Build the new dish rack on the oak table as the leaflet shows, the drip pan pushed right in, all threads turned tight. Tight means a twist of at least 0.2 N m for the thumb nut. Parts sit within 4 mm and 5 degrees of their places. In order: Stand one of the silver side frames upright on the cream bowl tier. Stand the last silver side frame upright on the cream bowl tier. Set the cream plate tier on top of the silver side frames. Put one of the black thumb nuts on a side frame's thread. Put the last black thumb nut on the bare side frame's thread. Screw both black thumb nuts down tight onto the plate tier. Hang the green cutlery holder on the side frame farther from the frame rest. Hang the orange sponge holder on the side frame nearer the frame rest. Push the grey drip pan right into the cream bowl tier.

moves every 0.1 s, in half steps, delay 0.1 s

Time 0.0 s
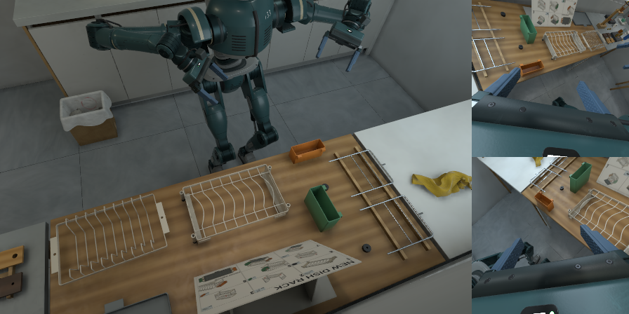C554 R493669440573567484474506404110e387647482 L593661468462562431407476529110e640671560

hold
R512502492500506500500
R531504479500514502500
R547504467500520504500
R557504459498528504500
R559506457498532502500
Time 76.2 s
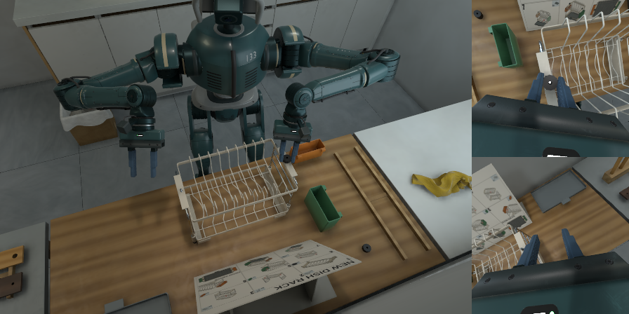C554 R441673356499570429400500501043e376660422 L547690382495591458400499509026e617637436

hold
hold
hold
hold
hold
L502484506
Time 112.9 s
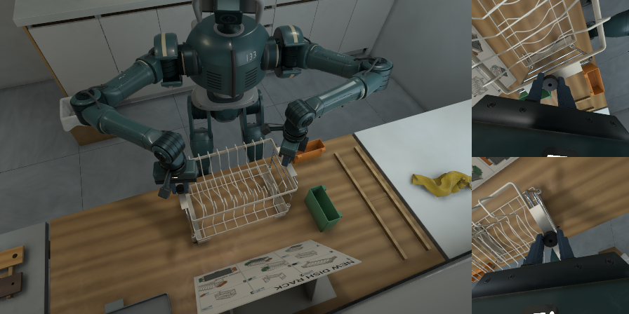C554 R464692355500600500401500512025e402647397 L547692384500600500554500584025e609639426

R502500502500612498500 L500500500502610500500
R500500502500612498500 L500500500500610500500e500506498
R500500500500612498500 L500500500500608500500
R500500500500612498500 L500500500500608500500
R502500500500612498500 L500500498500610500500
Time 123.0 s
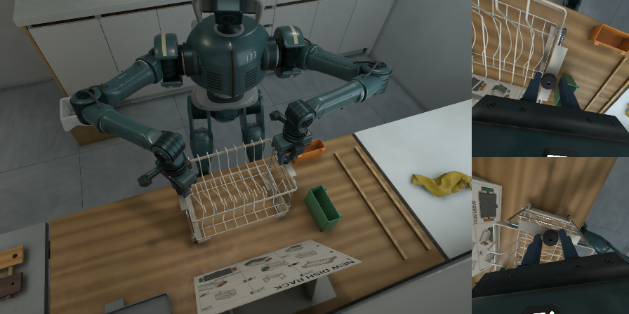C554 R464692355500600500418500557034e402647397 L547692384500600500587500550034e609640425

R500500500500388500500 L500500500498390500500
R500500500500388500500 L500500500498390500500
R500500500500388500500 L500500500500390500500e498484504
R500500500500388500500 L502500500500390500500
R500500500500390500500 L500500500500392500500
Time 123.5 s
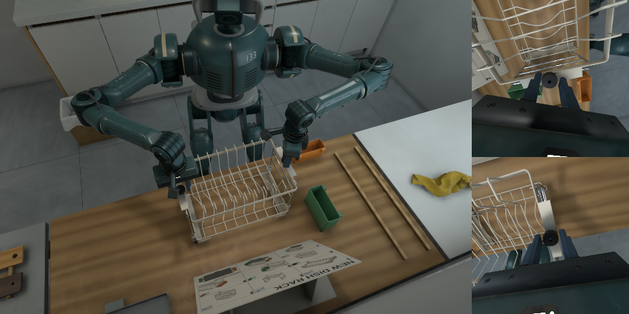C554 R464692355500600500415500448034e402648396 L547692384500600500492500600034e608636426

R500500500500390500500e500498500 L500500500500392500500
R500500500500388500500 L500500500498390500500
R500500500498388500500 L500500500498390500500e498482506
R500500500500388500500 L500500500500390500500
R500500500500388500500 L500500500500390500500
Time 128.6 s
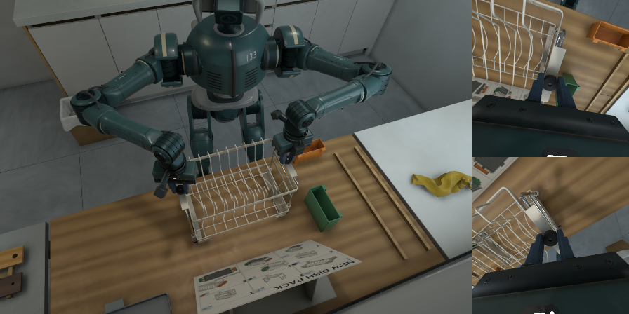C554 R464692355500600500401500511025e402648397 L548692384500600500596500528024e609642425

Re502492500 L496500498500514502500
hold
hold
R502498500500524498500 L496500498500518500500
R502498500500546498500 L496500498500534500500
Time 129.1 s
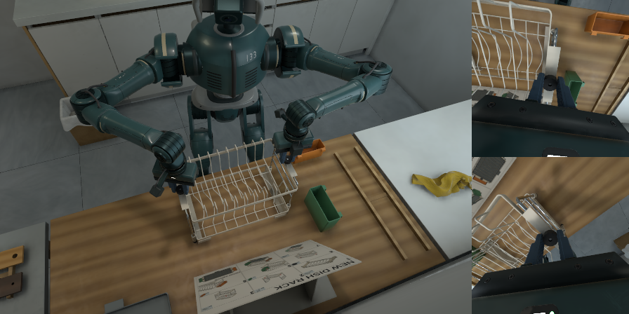C554 R464692355500600500402500518026e402647397 L548692384500600500598500521024e609641425

R502500500500554500500 L496500498500542500500
R502500500500552500500 L494500498500540502500
R502500500500532500500 L494500498500526502500
L494500498500512502500
R502500500500502498500
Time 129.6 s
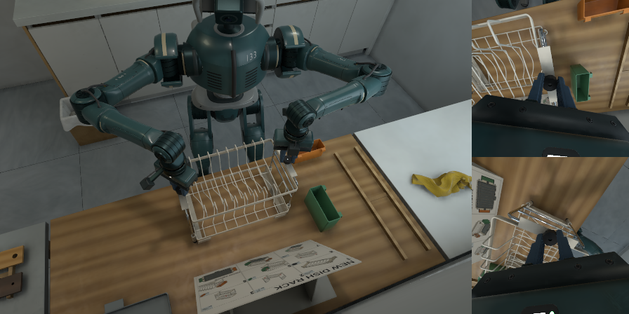C554 R464692355500600500416500554024e402646397 L548692384500600500600500493024e609642425

hold
R502500500500504500500
R502500498500520500500
R502500498500536498500
R502500500500544498500
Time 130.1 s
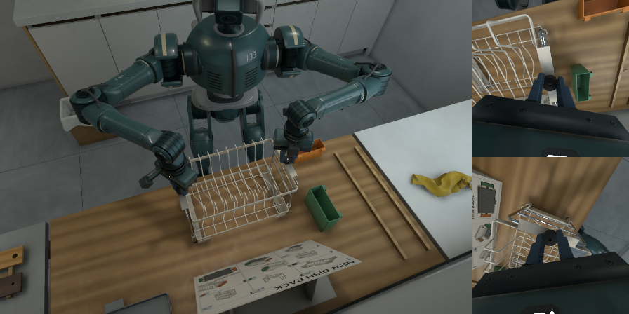C554 R464692355500600500424500565024e402646397 L548692384500600500600500492024e609642425

R502500500500542498500
R502500500500528500500
hold
hold
R502500498500502498516 L494498498500502500516
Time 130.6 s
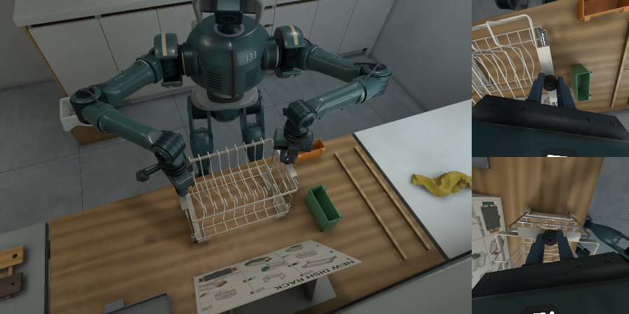C554 R464692355500600500438500578024e402646397 L548692384500600500600500492024e609642425

hold
hold
R500500500 L498500500500500502500
hold
hold
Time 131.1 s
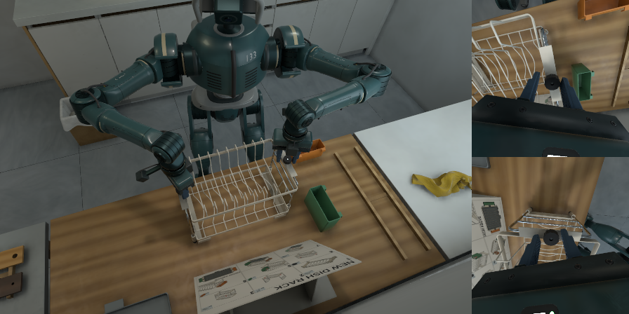C554 R464692355500600500439500579040e402646397 L547692384499600500600501491040e609642425

hold
R500494500500476500500 L502498500500474500500
R500486500500452500500 L502494500500446500500
R500480502500432500500 L500490500500426500500
R500478502500420500500 L500488500500414500500e498480504
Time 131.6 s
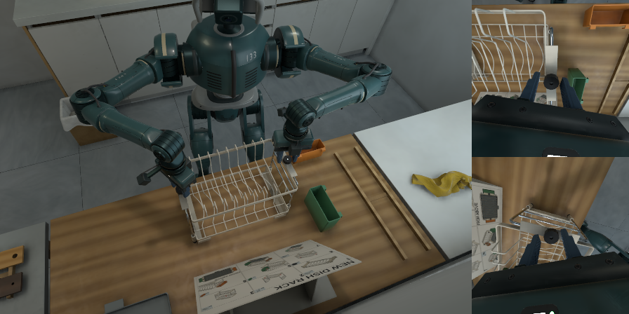C554 R464689355500600500417500556040e403646397 L547691384499600500597501525040e609641425

R500476500500414500500 L500486500500408500500
R500476500498412500500 L500486500500406500500
R500476500498414500500e504486500 L500488502500404500500
R500476500498418500500 L500488502500404498500
R504476500492434500500 L498486502500406500500
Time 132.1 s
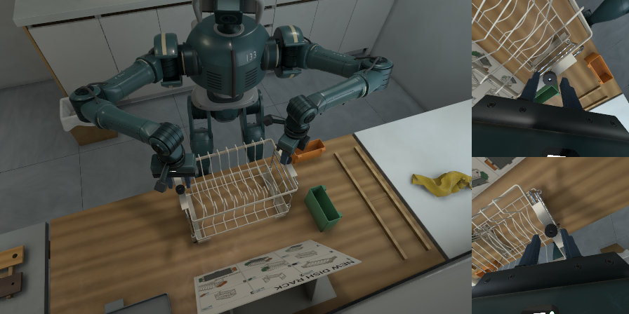C554 R464683355500600500402500480040e403643397 L547687384500600500542500591040e608636426

R506480502484454496500 L498486500500406500500e496476506
R512484506476476491500 L500488500500404500500
R516488508472492489500 L500488500500404500500
R518492508470502487500 L500488498498406500500
R520492509470506487500 L500486498498406500500
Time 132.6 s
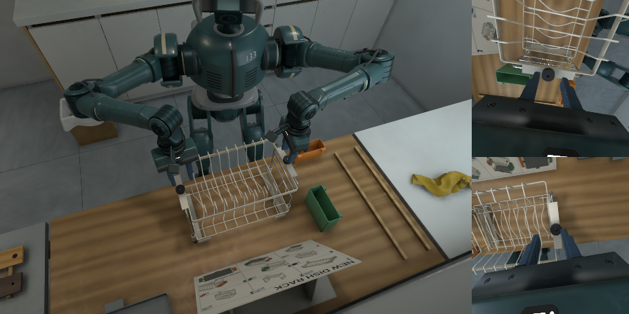C554 R468679357509597478408499460040e397644401 L547684384499600500457500590040e608631428

R520492509468506487500 L502486500500408500500e496476508
R518492508468504487500 L506484498498416502500
R518492508468504487500 L518484494492434504500
R518490510468506487500 L534484489484452506500
R520488511470506487500 L556486481478468507500
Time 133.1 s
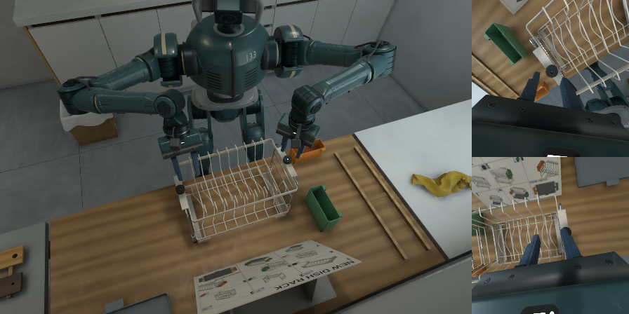C554 R473677359518585450406499465040e392645405 L551679382497600493409500542040e610627433

R520488511470504487500 L571488478472480507500
R518488510474502489500 L577488474470484507500
R514490510480502493500 L577486474470484507500
R508494506488502496500 L571488476474486505500
L558490481480490503500
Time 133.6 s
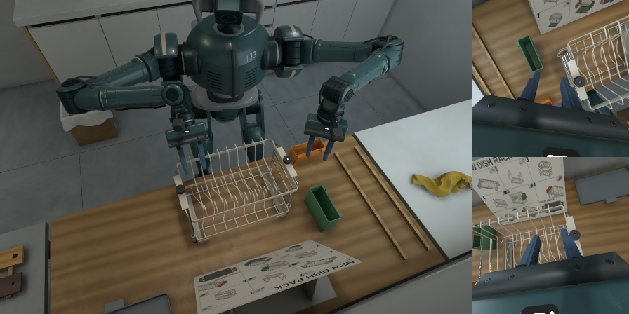C554 R477674362523571434406500467040e390646406 L569676377494595469404503527040e622633446

L532494489488494502500
L510498496
hold
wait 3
B500499501
B499496502
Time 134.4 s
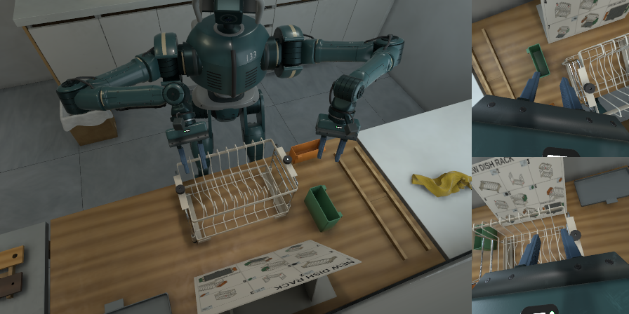C554 R477674362523571433406500467040e390646406 L575675375494592462403503523040e625636452

B497492504
B496488507
B495485510
B494481513
B492477515
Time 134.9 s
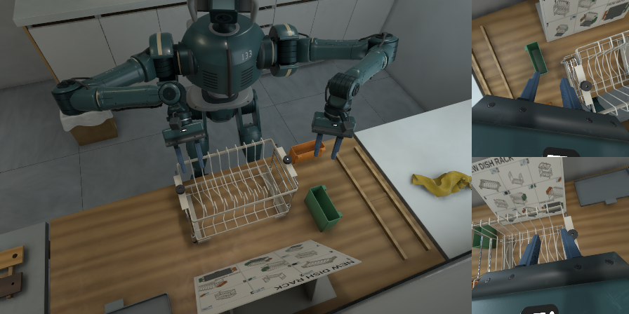C554 R474674363525571434406500465040e387646405 L572675377495592462402503521040e621636455

B491474516
B491472518
B490469520
B490467521
B489465522
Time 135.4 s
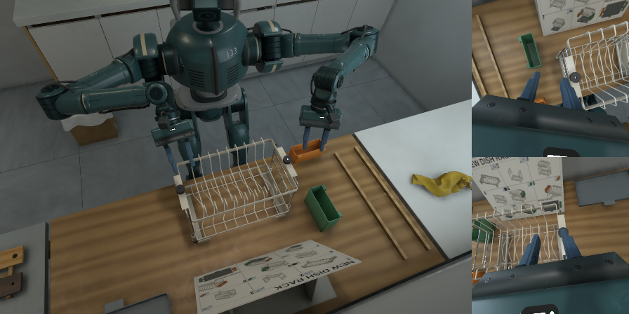C554 R467674364529571436409500459040e375646399 L563675385498592462401503513040e604636468

B488463523
B488462524
B488461524
B488461525
B488461525
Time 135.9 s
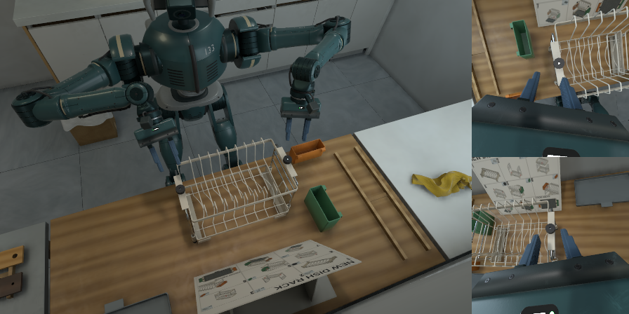C554 R457674364534571438413500451040e364646392 L551675394501592461400503506040e588636478

B488462524
B488463523
B489465522
B489467521
B490469520
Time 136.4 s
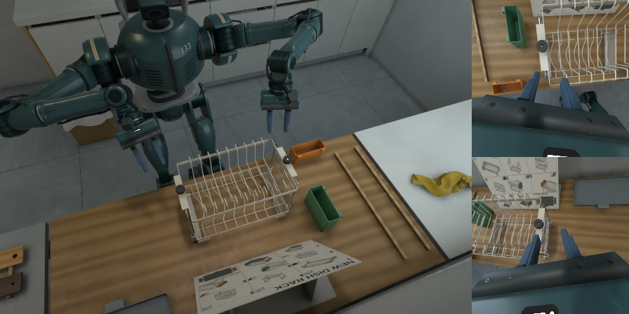C554 R446674364540571442418500443040e349646382 L537675402505592462400503496040e563636491

B491471519
B492474517
B492477514
B493481512
B495484510
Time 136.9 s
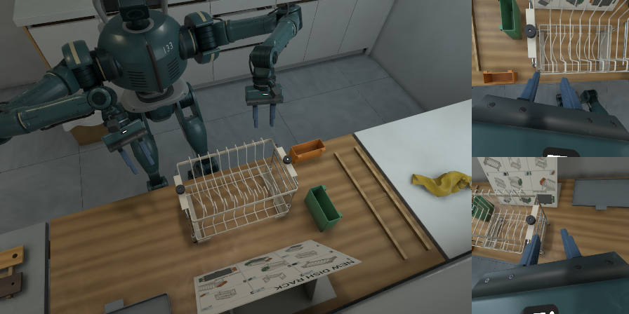C554 R438674363544571445422500438040e342646376 L527675407507592462401503489040e548636497

B496488508
B497492505
hold
hold
hold
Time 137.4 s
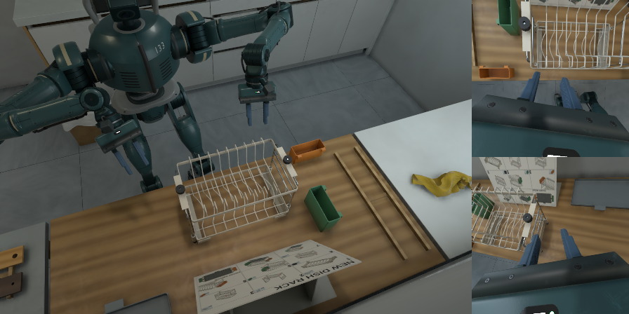C554 R436674363545571445423500436040e339646374 L523675409508592462401504487040e544636499

hold
hold
L524504495500500500492
L550508487
L572514484498498500492
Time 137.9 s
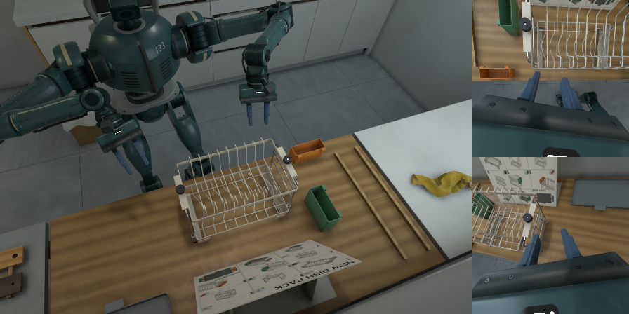C554 R436674363545571445423500436040e340646374 L525675408508592462401504487037e544636499

L583518480496498500492
L589522476496498500492
L589524474496498500492
L585530470494498498500
L581538468492496498500
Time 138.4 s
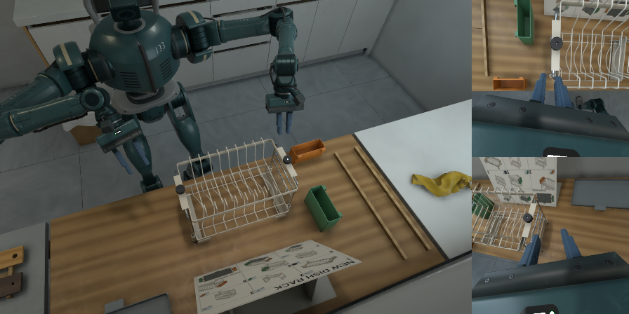C554 R436674363545571445423500436040e340646374 L550681402508591460401503485016e546642497

L575546464490496498500e503516478
L569552460488494498500e501514476
L557560455486492498500
L547568453484492498500
L533572451480492497500
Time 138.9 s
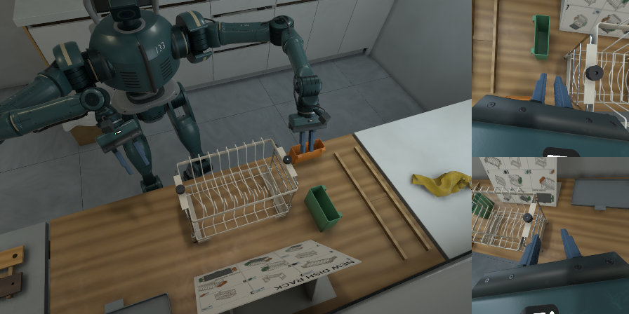C554 R436674363545571445423500436040e340647374 L567694393512587453402502480016e546646492

L521574449478490497500
L509572446476488497500
L503566448476486495500
L499552456478488495500
L497536468480492497500
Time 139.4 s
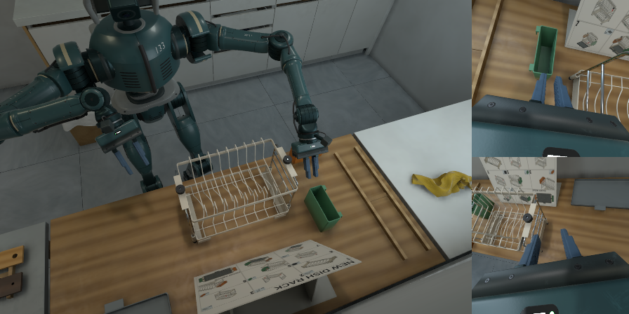C554 R436674363545571445423500436040e340646374 L573715378521575438405501469016e545657483

L496518482488496498500
hold
hold
hold
L502510490
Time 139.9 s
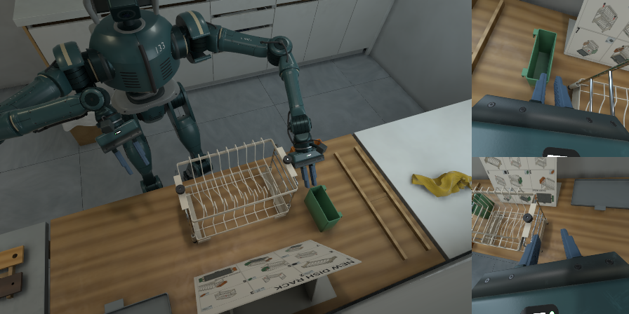C554 R436674363545571445423500436040e340646374 L573718375524570433406500467016e545658482

L506522482500498502500
L509528474
L511528474
L509526476
L506520482
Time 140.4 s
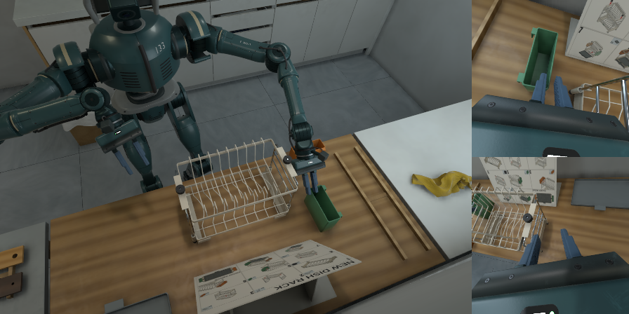C554 R436674363545571445423500436040e340646374 L575724370523571433406499466016e542663474

L502510490
hold
L500500500
hold
L500500500500500500484
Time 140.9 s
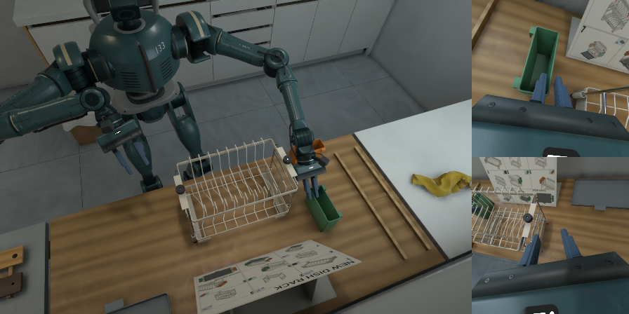C554 R436674363545571445423500436040e340646374 L576726368524571433406499466016e542664472

hold
hold
hold
hold
hold
R476490485500506500500 L500476500
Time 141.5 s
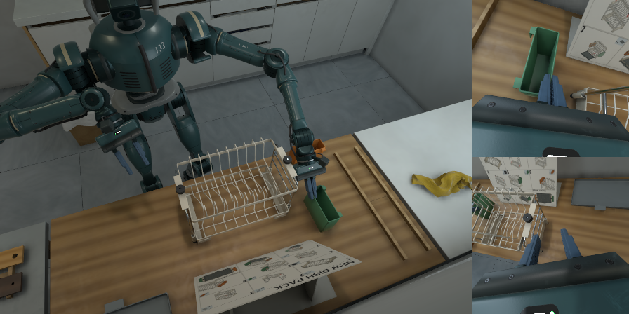C554 R436674363545571445423500436040e340646374 L576726368524571433406499466003e542664472

R449480471500514500500 L502450502e506470510
R425472460500522500500 L500424504
R415468454500528500500 L500412510
R411466450500532500500 L500406518
R411464450500530500500 L499404524
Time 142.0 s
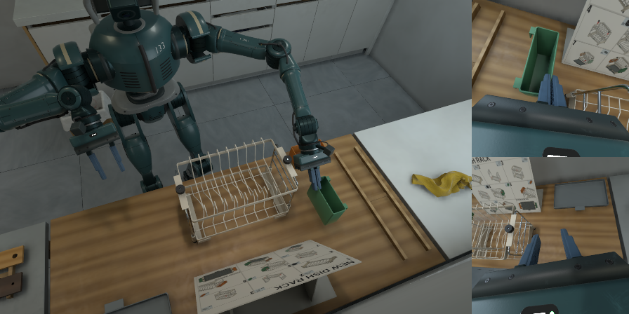C554 R417667352533571437411500454040e327647380 L576707370524571433406499466002e544654478

R421470456500524500500 L495400534
R439476466500518500500 L491396542
R466486481500510500500 L487396552e507462556
L481398558e502460564
L470400563
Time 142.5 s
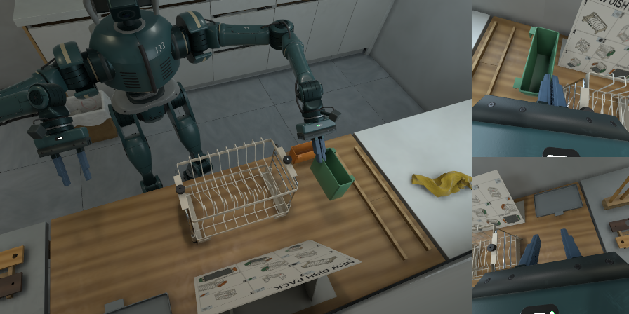C554 R404661344524571434406501467040e320648385 L573682381523571433406499466002e545646489

L460404567
L450408567
L438416566
L426422562
L417428556
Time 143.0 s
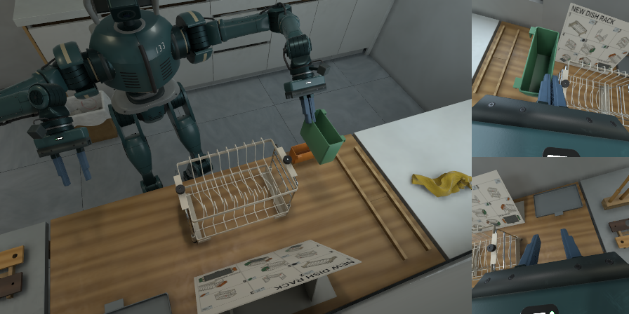C554 R404661344524571434406501467040e320648385 L558655400523570433406499466002e545640508

L405438548500502500500
L397446541
L389456533e492470502
L381464525e490460490
L376472515e489454474
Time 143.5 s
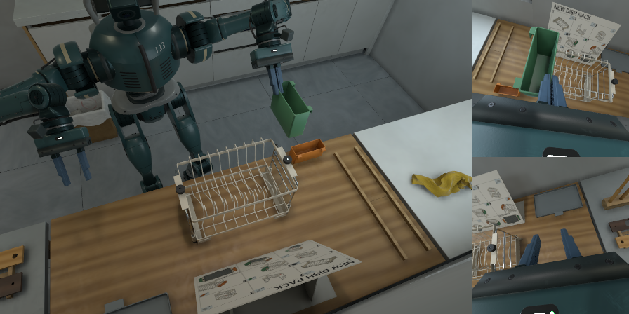C554 R404661344524571434406501467040e320648385 L533642410523570433406499467002e543636511

L376482505e485450460
L374490495e479442447
L374496489e472436437
L374504481e464432427
L377512475e454434419
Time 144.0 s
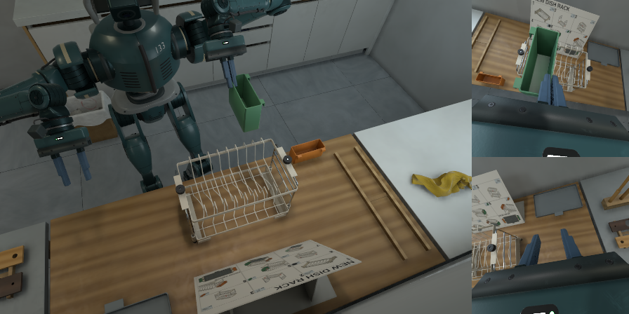C554 R404661344524571434406501467040e320648385 L499639410523571433406499467002e538621500

L381520467e442438412
L383524463e432444408
L387530457e426454406
L391538451e418464406
L397544445
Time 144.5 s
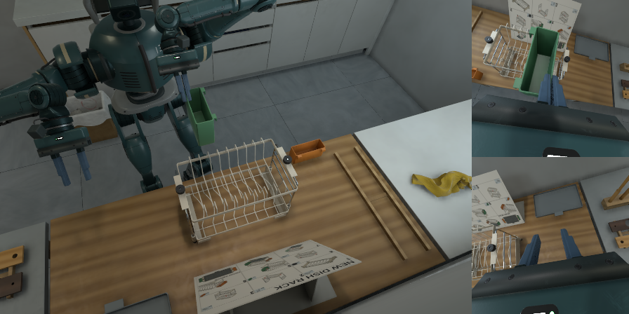C554 R404661344524571433406501467040e320648385 L467645400523571433406499467002e522605476

L401550441
L408556438
L414562434
L422566432498502498500
L432572428e420534432
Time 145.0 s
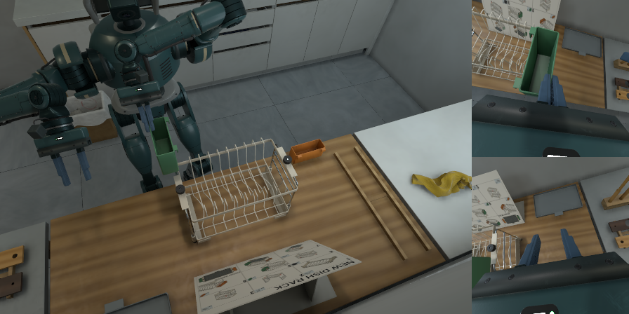C554 R404661344524571433406501467040e320648385 L439662382523571433406499467002e494606447

L442578426e428542438
L454584425e437554442
L474590427e451562449
L494594430e467564457
L522592441e493558468
